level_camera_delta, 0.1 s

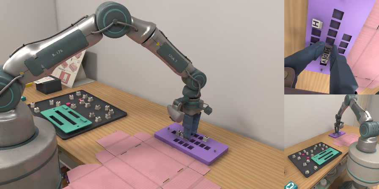R 201 565 933, 0 100 0, -71 0 -70, 22. Base. Camera 1371, 1 38 92, 100 -2 0

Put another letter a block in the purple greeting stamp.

R484479510500503500503
